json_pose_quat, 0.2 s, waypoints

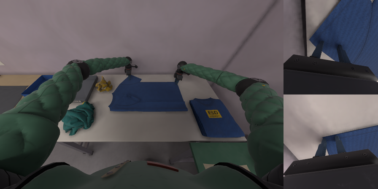R 931 -381 15, 0 0 -100, -100 0 0, 30. L 1015 139 14, 1 0 -100, -100 0 -1, 45. Base. Head 0 49. Camera 146 -3 722, 65 0 -76, 0 -100 0
{"right": {"position": [0.931, -0.381, 0.015], "rotation": [0.000, -0.708, 0.706, -0.002], "gripper": 0.030}, "left": {"position": [1.015, 0.139, 0.014], "rotation": [0.001, -0.708, 0.706, -0.003], "gripper": 0.045}, "base": [0.000, 0.000, 0.000], "head": [0.001, 0.849]}

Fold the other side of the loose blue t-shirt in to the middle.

{"right": {"position": [0.930, -0.381, 0.011]}, "left": {"position": [1.015, 0.139, 0.011]}}
